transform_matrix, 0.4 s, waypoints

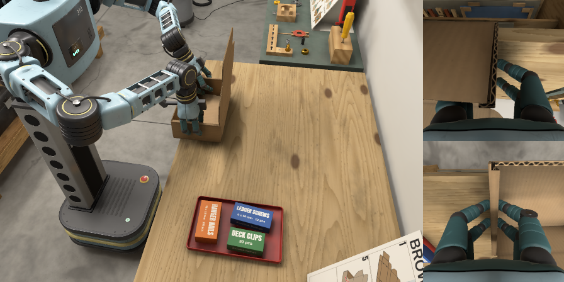R 496 -107 899, 11 3 -99, -3 100 3, 4, tips 19 -11 131, 19 10 131, -19 10 131, -19 -11 131. L 487 132 877, 52 -6 -85, 1 100 -7, 5, tips 19 11 130, 19 -10 129, -19 -9 129, -19 11 129. Base. Camera 714 -860 1675, -14 67 -73, 98 19 -2
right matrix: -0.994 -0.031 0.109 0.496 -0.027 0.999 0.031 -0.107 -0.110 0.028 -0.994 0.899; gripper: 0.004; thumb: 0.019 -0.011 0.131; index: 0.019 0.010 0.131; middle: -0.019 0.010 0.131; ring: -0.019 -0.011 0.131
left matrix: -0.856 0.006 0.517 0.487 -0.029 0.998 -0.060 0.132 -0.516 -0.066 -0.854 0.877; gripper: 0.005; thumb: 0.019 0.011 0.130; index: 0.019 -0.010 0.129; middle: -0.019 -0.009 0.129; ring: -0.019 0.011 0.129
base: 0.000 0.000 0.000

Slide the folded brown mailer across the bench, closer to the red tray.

right matrix: -0.994 -0.030 0.103 0.501 -0.026 0.999 0.036 -0.110 -0.104 0.033 -0.994 0.896; gripper: 0.000; thumb: 0.019 0.000 0.126; index: 0.019 -0.003 0.125; middle: -0.019 -0.005 0.124; ring: -0.019 0.005 0.124
left matrix: -0.859 0.010 0.512 0.492 -0.019 0.998 -0.052 0.129 -0.511 -0.054 -0.858 0.875; gripper: 0.000; thumb: 0.019 0.005 0.127; index: 0.019 0.001 0.125; middle: -0.019 0.002 0.123; ring: -0.019 -0.002 0.123
base: 0.077 -0.042 0.009
